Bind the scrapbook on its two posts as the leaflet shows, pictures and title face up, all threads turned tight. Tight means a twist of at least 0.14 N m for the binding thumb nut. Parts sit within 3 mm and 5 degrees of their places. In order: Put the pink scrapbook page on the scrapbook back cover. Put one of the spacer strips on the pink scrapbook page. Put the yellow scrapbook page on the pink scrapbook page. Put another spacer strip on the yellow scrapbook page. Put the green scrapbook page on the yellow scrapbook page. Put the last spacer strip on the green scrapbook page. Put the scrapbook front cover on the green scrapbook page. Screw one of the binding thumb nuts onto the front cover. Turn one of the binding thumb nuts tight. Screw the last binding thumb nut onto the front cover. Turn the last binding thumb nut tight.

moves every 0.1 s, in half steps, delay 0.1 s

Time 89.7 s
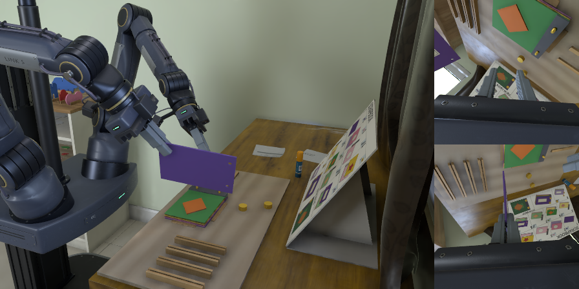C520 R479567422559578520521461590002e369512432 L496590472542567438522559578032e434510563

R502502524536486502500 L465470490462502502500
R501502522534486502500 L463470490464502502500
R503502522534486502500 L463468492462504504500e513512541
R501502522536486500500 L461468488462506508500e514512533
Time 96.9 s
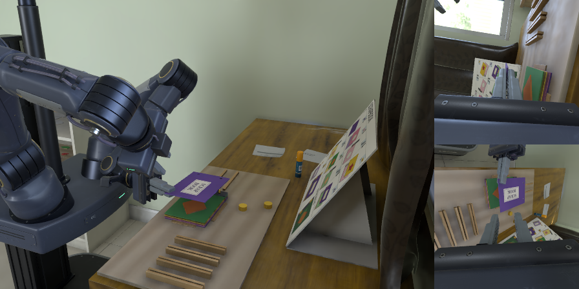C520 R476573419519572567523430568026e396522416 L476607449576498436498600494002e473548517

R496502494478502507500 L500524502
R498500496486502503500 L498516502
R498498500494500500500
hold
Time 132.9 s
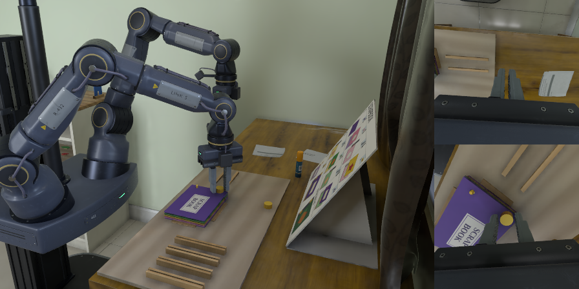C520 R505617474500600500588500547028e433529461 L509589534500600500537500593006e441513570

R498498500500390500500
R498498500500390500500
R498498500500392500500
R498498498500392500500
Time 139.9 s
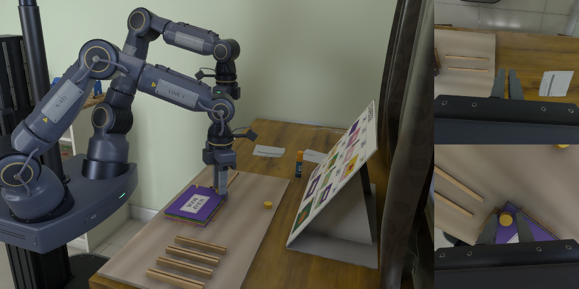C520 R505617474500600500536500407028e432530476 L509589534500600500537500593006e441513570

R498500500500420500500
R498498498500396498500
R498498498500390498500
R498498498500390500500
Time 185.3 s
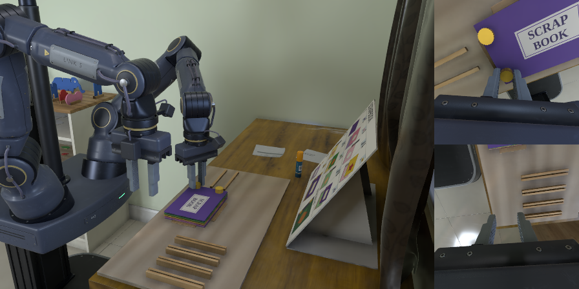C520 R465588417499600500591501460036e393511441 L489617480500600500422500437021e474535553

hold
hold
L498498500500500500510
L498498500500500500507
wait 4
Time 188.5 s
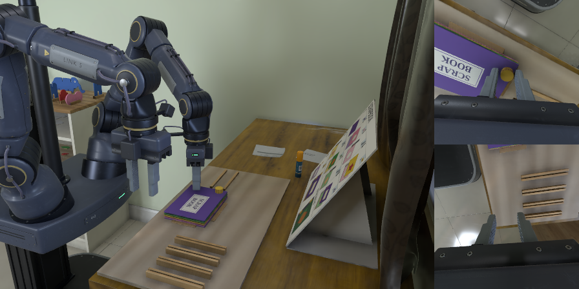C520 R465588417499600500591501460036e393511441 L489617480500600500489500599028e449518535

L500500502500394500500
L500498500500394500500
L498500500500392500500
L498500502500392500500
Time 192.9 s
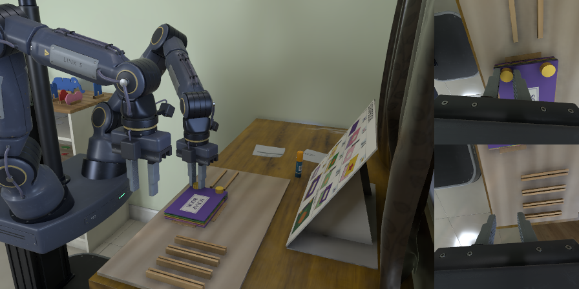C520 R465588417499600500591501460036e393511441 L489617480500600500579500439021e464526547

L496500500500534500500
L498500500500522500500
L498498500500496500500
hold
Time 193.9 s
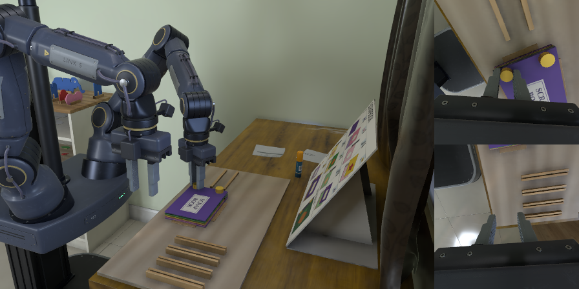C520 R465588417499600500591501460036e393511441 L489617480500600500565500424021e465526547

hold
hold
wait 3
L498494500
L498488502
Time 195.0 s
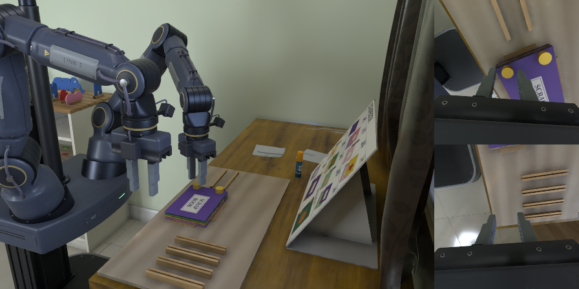C520 R465588417499600500591501460036e393511441 L489613481500600500565500424036e463525549

L479444549
L474444560
L472444566
L472444568
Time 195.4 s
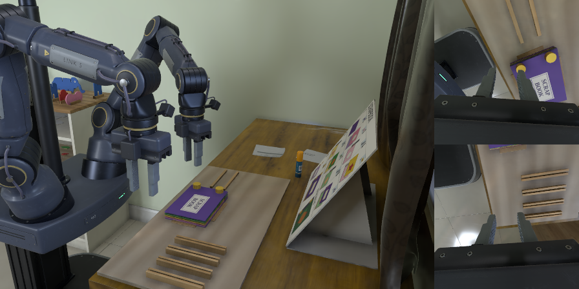C520 R465588417499600500591501460036e393511441 L485601490500600500565500424036e455519559

L476448562
L479456553
L482470537
L489480523
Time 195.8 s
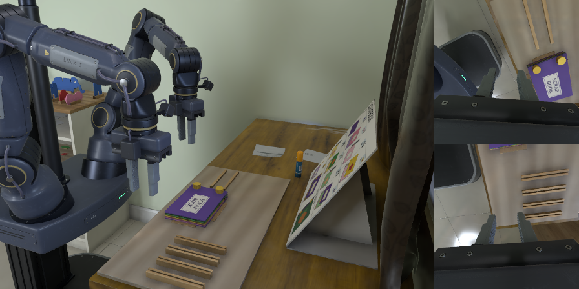C520 R465588417499600500591501460036e394511441 L480591503500600500565500424036e443514570

L495490512
hold
hold
L498498500
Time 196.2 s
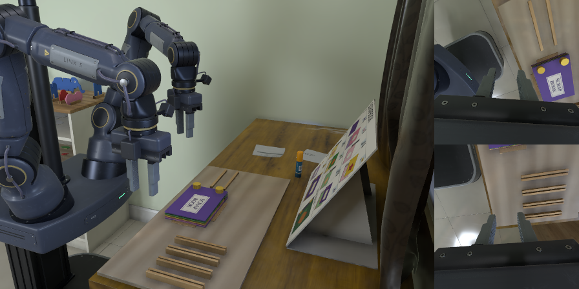C520 R465588417499600500591501460036e394511441 L479588506500600500565500424036e440514572

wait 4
L498500498
hold
L498498500
hold
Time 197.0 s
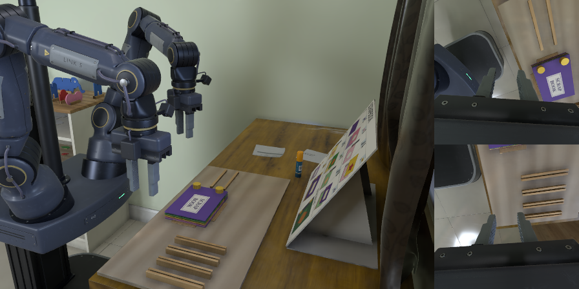C520 R465588417499600500591501460036e394511441 L479588506500600500565500424036e440514572

hold
hold
hold
hold
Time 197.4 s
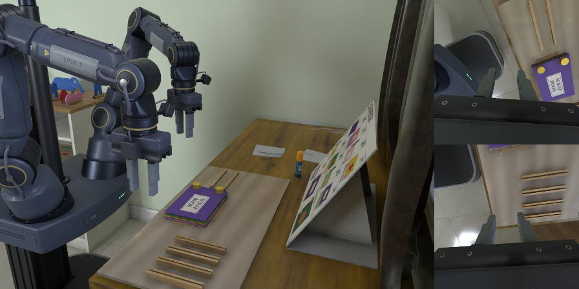C520 R465588417499600500591501460036e394511441 L479588506500600500565500424036e440514572

hold
hold
hold
hold
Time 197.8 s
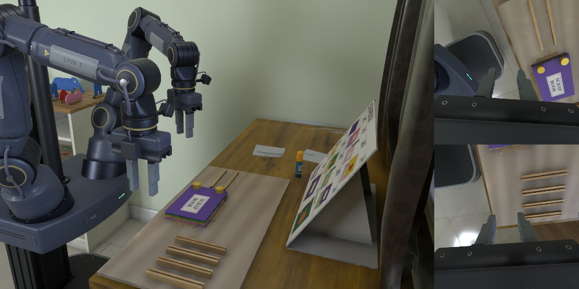C520 R465588417499600500591501460036e394511441 L479588506500600500565500424036e440514572

done
